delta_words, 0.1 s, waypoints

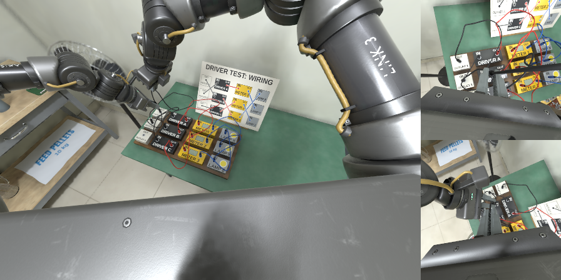R -214 364 432, -42 87 27, 53 0 85, 3. L -252 486 454, 40 84 37, 69 0 -73, 12. Base. Camera 727, 0 87 49, 100 0 0

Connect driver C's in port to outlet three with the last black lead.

R left 10 down 10 near 4 tipaway 0 close 3 L left 14 down 7 near 5 tipaway 0 close 12
